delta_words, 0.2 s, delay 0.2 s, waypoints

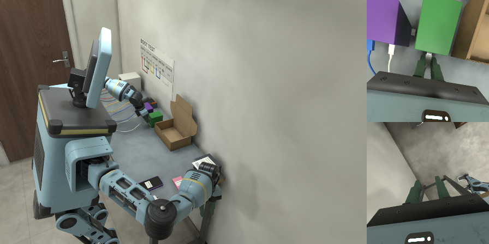R 176 941 659, 8 96 -26, -96 0 -28, 36. L -184 999 1423, 30 94 19, 52 0 -85, 15. Base. Camera 1907, 4 57 82, 100 -7 0

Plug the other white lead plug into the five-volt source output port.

R right 1 ccw 1 L right 12 up 1 away 7 cw 1 close 15 B500500500
